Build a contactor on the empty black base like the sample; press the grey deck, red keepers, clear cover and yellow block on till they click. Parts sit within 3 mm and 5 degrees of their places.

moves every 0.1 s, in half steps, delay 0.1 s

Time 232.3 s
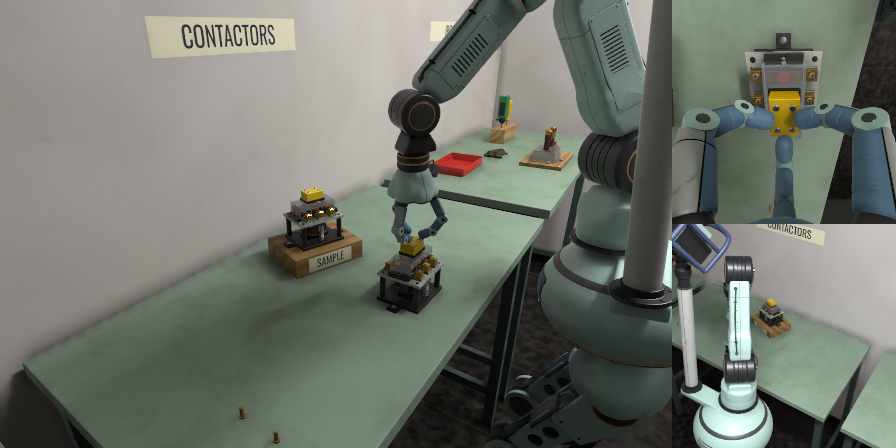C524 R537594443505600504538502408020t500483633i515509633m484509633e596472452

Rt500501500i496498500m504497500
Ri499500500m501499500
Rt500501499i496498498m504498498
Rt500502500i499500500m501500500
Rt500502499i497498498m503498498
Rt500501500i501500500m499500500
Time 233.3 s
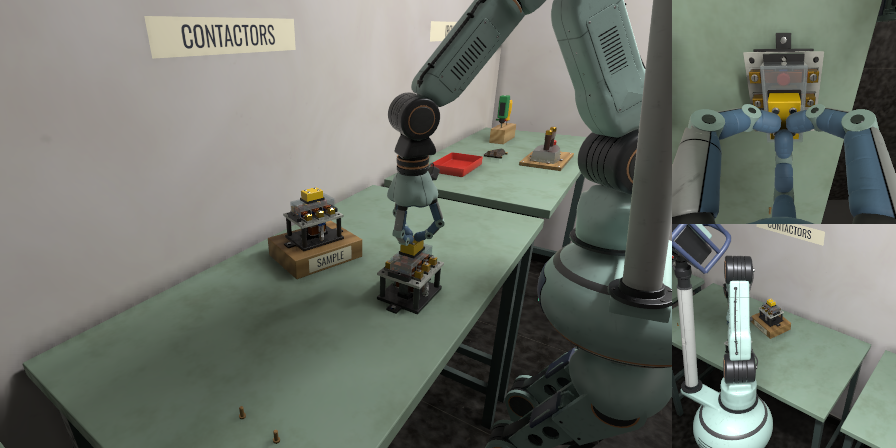C524 R537596443505600504538502408008t500488632i510505632m490506631e595473452

R502516501
R502518501t500500501m498501503
R502522501t500501500i499500500m499500502
R502526501t500502499i496498498m502498500
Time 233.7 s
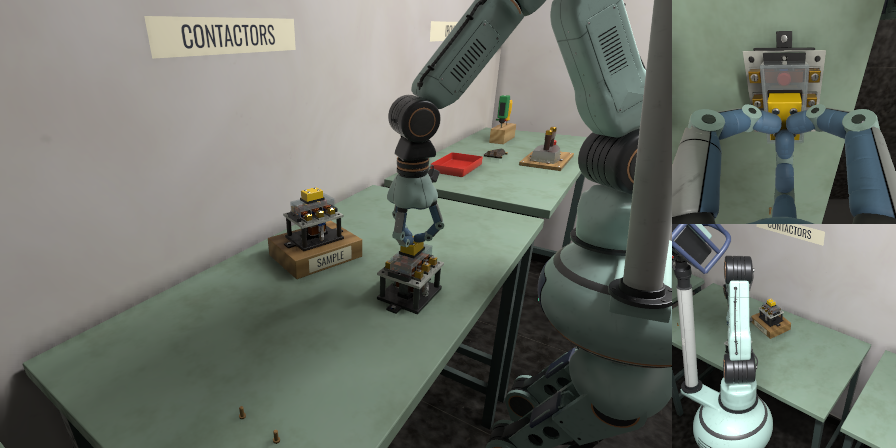C524 R536597443504600504538502408007t500488631i510506631m492506629e595473451

R502530501t500504499i494497497m504496499
R503532502
Rm503497501
R505530504
hold
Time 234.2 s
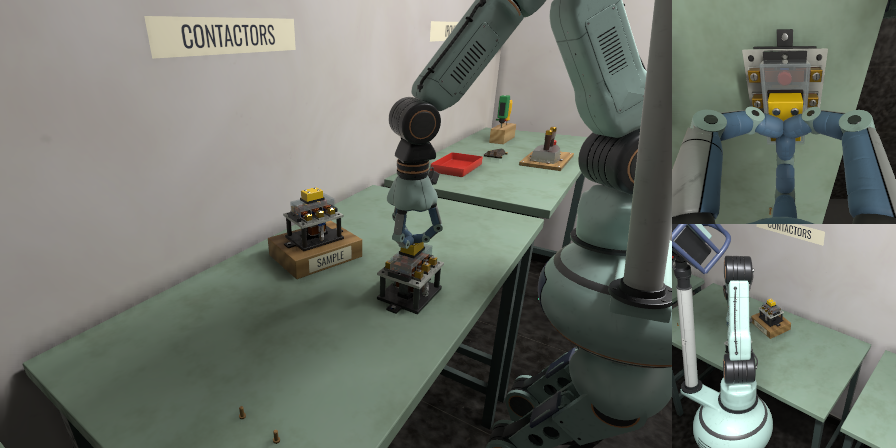C524 R536598443503600504538502408001t500492628i506503627m493506626e594474451

hold
R503504502501500498500
R502480501500500500500t500500503i498499502m502497503
R502462501t500486512i510506512m490504513
R502452501t500456520i540523521m460522522
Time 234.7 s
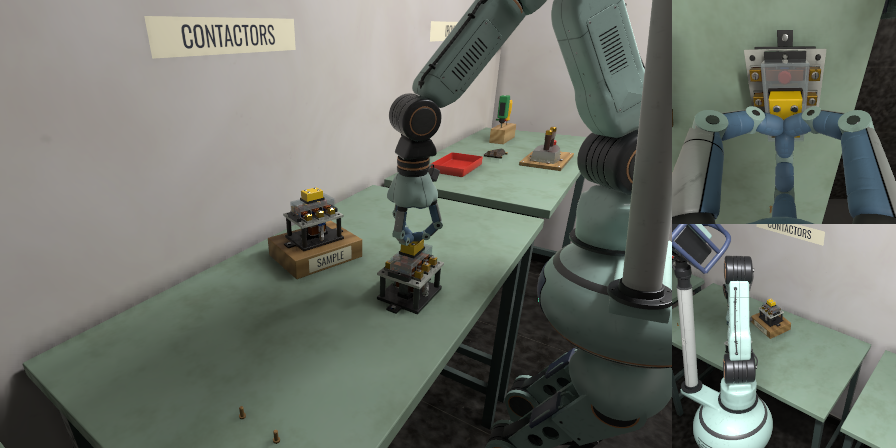C524 R536595443503600504538503408001t500491631i507504631m493504630e596473451

R500444500t500437515i558534515m442533516
R498434499t500445504i548528505m452527505
R500428500t500468496i530518496m470517496
R500428500
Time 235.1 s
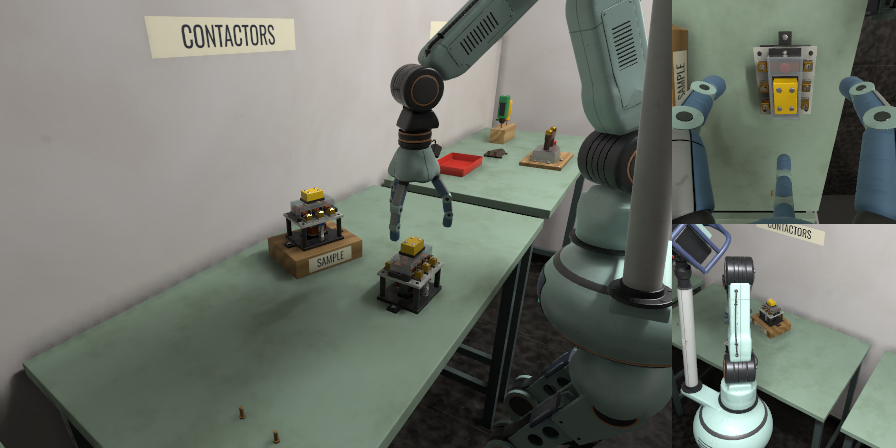C524 R536582443503600504538503408130t500425649i562536649m438536649e603470452

R500438500
R500452500i502501499
R500464500
R500474500
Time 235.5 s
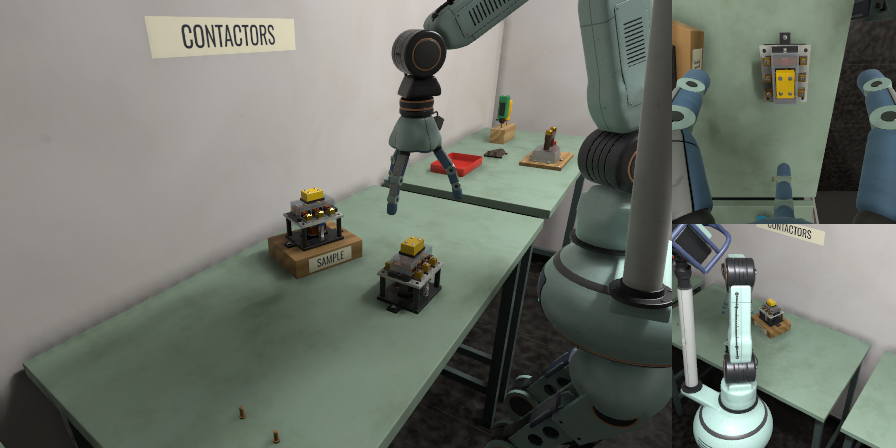C524 R536569443503600504538502408142t500418646i571541647m429540647e610467453

R500486500
hold
hold
hold
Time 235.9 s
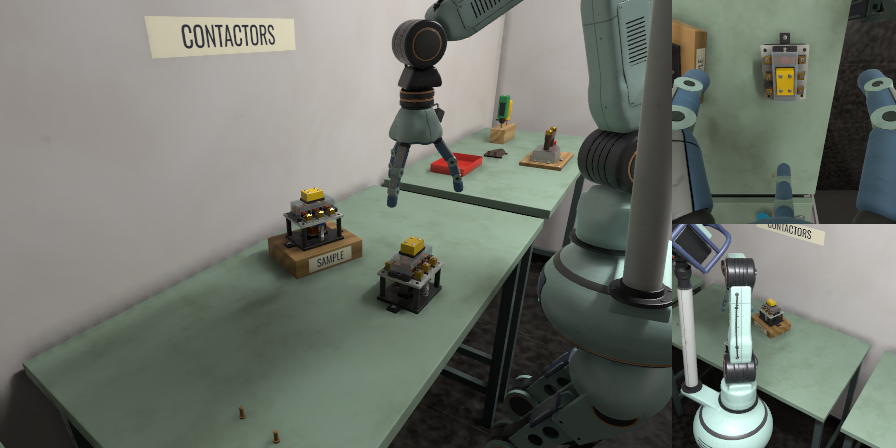C524 R536566443503600504538502408142t500418646i571541647m429540647e612467453

hold
hold
hold
hold
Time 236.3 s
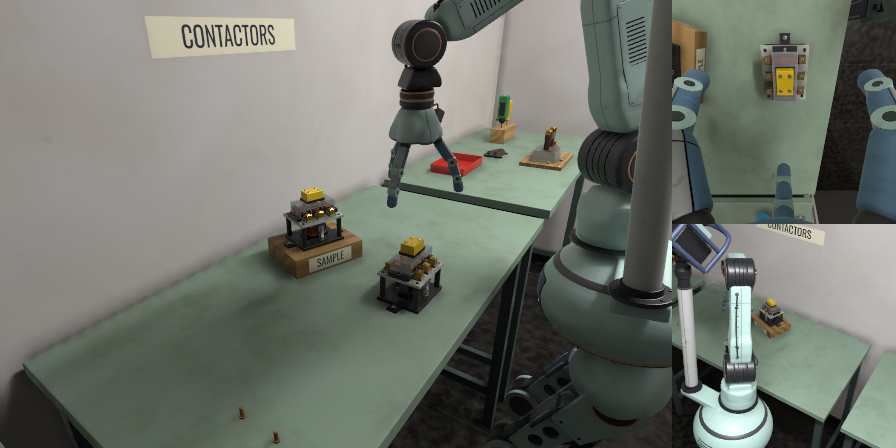C524 R536567443503600504538502408142t500418646i571541647m429540647e612467453

hold
hold
hold
hold
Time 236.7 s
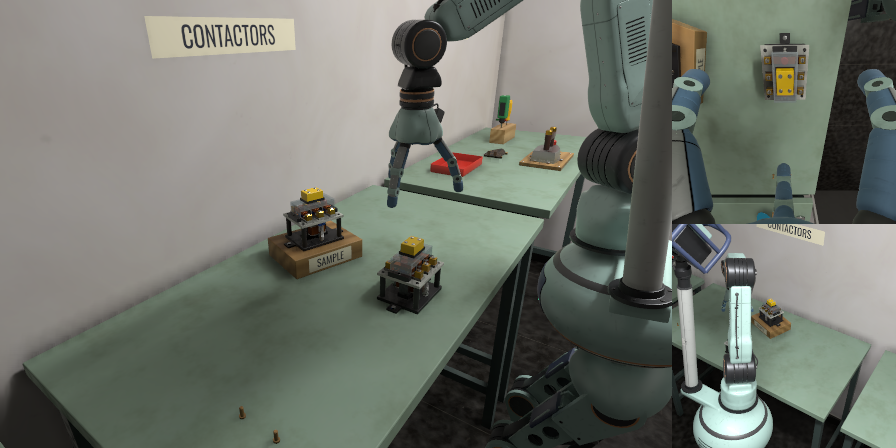C524 R536567443503600504538502408142t500418646i571541647m429540647e612467453

done
